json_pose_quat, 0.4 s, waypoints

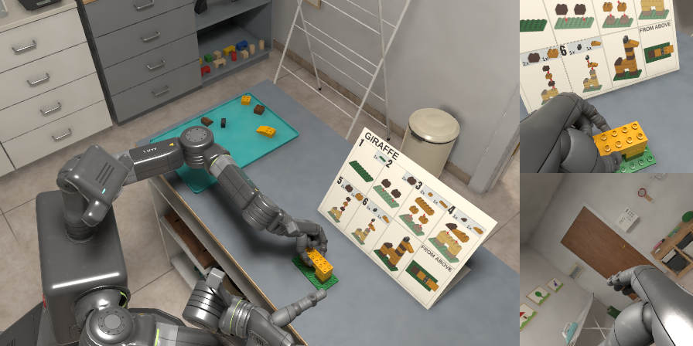R 450 -446 424, 99 -11 6, -12 -99 10, 96, tips 15 -12 123, 21 106 124, 4 106 125, -13 107 122, -28 104 102. L 604 -132 67, 13 -49 -86, -96 -27 1, 14, tips 16 -26 124, 16 -67 125, 7 -45 63, -10 -43 56, -22 -42 51. Base. Camera 220 -716 1174, 24 62 -75, 94 -35 0
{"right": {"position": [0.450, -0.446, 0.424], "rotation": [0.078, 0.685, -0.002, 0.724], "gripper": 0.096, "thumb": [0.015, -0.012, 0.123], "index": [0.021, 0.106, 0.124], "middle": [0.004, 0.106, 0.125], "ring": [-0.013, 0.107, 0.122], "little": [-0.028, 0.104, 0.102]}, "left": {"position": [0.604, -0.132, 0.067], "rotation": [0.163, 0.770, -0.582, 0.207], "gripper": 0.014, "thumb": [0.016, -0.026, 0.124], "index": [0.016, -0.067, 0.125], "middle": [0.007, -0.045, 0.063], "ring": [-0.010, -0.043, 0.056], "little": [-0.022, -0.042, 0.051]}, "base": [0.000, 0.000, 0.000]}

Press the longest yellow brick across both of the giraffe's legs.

{"right": {"rotation": [0.078, 0.685, -0.001, 0.724]}, "left": {"position": [0.603, -0.132, 0.050], "rotation": [0.163, 0.771, -0.581, 0.204], "gripper": 0.000, "thumb": [0.019, -0.059, 0.111], "index": [0.021, -0.036, 0.112], "middle": [0.007, -0.045, 0.062], "ring": [-0.010, -0.043, 0.055], "little": [-0.022, -0.042, 0.052]}}
